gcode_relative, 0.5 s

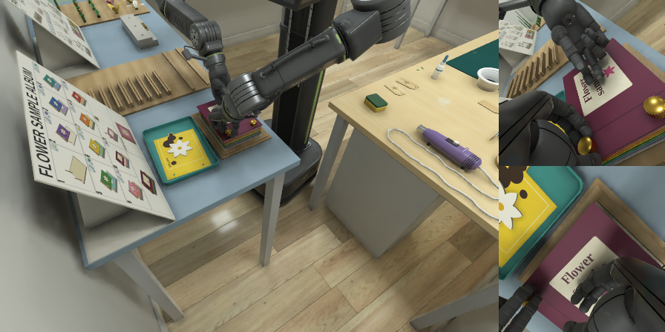R 449 164 886, 23 95 -21, -5 -21 -98, 17, tips 13 24 104, 20 55 105, 5 54 105, -8 34 56, -18 33 50. L 506 228 858, 0 2 -100, 3 100 2, 18, tips 15 -25 104, 19 -54 104, 5 -57 104, -8 -36 47, -18 -35 43. Base. Camera 845 657 1368, -45 -46 -77, -72 69 1

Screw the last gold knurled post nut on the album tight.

T1 G91 G1 X0.0 Y0.0 Z0.0 A0.0 B0.0 C0.0 S21.9
T2 G91 G1 X0.1 Y0.0 Z0.4 A-0.2 B0.1 C31.8 S19.6
T2 M100 (index) -0.1 -2.4 0.8
